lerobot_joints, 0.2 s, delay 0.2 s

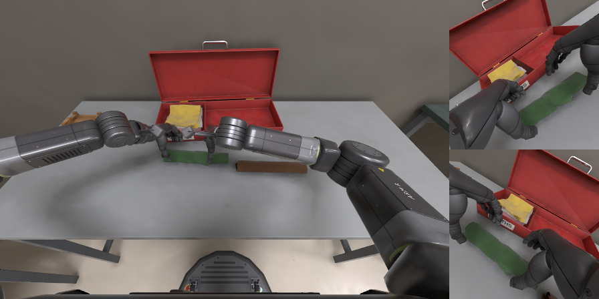R joints 68 19 -78 105 34 -77 80, 476 60 929, 1 24 -97, 99 12 4, 80, tips 15 -1 124, 21 94 125, 4 94 125, -13 95 122, -28 95 107. L joints 82 61 -94 114 59 -44 56, 482 185 929, -2 -25 -97, -97 23 -4, 74, tips 15 -3 124, 21 -91 125, 4 -92 125, -13 -91 122, -28 -93 108. Torso joints 311. Base. Head 0 49. Camera 84 1 1398, 64 0 -77, 0 -100 0
{"right_j1.pos": 67.8, "right_j2.pos": 18.7, "right_j3.pos": -77.5, "right_j4.pos": 104.8, "right_j5.pos": 33.7, "right_j6.pos": -77.2, "right_j7.pos": 80.4, "right_grip.pos": 83, "right_thumb_x.pos": 14.9, "right_thumb_y.pos": -0.7, "right_thumb_z.pos": 124.5, "right_index_x.pos": 21.3, "right_index_y.pos": 94.1, "right_index_z.pos": 125.4, "right_middle_x.pos": 3.8, "right_middle_y.pos": 94.1, "right_middle_z.pos": 125.1, "right_ring_x.pos": -12.9, "right_ring_y.pos": 94.9, "right_ring_z.pos": 121.6, "right_little_x.pos": -28.1, "right_little_y.pos": 95.2, "right_little_z.pos": 107.0, "left_j1.pos": 82.4, "left_j2.pos": 60.6, "left_j3.pos": -93.8, "left_j4.pos": 113.6, "left_j5.pos": 58.5, "left_j6.pos": -44.2, "left_j7.pos": 56.2, "left_grip.pos": 77, "left_thumb_x.pos": 15.0, "left_thumb_y.pos": -2.8, "left_thumb_z.pos": 124.2, "left_index_x.pos": 21.5, "left_index_y.pos": -91.4, "left_index_z.pos": 125.4, "left_middle_x.pos": 3.9, "left_middle_y.pos": -91.5, "left_middle_z.pos": 124.8, "left_ring_x.pos": -13.0, "left_ring_y.pos": -91.2, "left_ring_z.pos": 121.8, "left_little_x.pos": -27.8, "left_little_y.pos": -93.2, "left_little_z.pos": 107.8, "t1.pos": 311.2, "forward.pos": 0.0, "left.pos": 0.0, "turn_left.pos": 0.0, "pan.pos": 0.0, "tilt.pos": 48.6}

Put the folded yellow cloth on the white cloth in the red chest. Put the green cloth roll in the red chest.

{"right_j1.pos": 63.3, "right_j2.pos": 18.4, "right_j3.pos": -79.3, "right_j4.pos": 101.2, "right_j5.pos": 30.4, "right_j6.pos": -72.7, "right_j7.pos": 80.0, "right_grip.pos": 84, "right_thumb_x.pos": 14.9, "right_thumb_y.pos": -0.9, "right_thumb_z.pos": 124.5, "right_index_x.pos": 21.2, "right_index_y.pos": 94.8, "right_index_z.pos": 125.4, "right_middle_x.pos": 3.8, "right_middle_y.pos": 94.8, "right_middle_z.pos": 125.1, "right_ring_x.pos": -12.8, "right_ring_y.pos": 95.2, "right_ring_z.pos": 121.6, "right_little_x.pos": -28.1, "right_little_y.pos": 95.5, "right_little_z.pos": 107.0, "left_j1.pos": 76.8, "left_j2.pos": 58.6, "left_j3.pos": -94.8, "left_j4.pos": 110.3, "left_j5.pos": 53.4, "left_j6.pos": -40.8, "left_j7.pos": 57.6, "left_grip.pos": 78, "left_thumb_x.pos": 15.0, "left_thumb_y.pos": -2.3, "left_thumb_z.pos": 124.1, "left_index_x.pos": 21.4, "left_index_y.pos": -91.7, "left_index_z.pos": 125.3, "left_middle_x.pos": 3.9, "left_middle_y.pos": -91.8, "left_middle_z.pos": 124.8, "left_ring_x.pos": -13.0, "left_ring_y.pos": -90.6, "left_ring_z.pos": 121.7, "left_little_x.pos": -27.8, "left_little_y.pos": -93.5, "left_little_z.pos": 107.8, "t1.pos": 311.1, "forward.pos": 0.0, "left.pos": 0.2, "turn_left.pos": 0.0, "pan.pos": 0.0, "tilt.pos": 48.6}
